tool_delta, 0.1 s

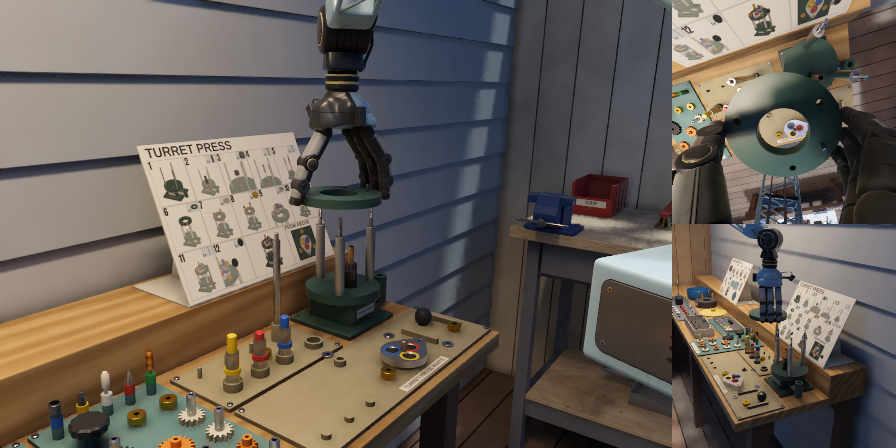R 10 193 1055, -1 100 0, 83 1 56, 152, tips 0 -89 177, 30 80 179, 0 86 179, -30 80 178. Camera 488, 0 24 97, 100 -2 0

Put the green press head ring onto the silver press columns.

R531524489499501539485t500525506i500487502m500488503r500484503
